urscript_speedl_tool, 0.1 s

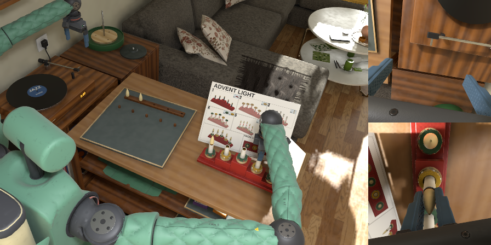R 401 1211 1096, 0 100 0, -22 0 -97, 18. L -481 1070 1708, 0 100 0, -87 0 49, 110. Camera 1361, 4 69 73, 100 -6 0

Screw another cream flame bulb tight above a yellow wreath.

speedl(in_tool([0.000, 0.000, 0.000, -0.01, 0.00, 0.02]), a=5) # right
rq_move(172) # right
speedl(in_tool([0.000, 0.000, 0.000, 0.00, 0.00, 0.00]), a=5) # left
rq_move(0) # left
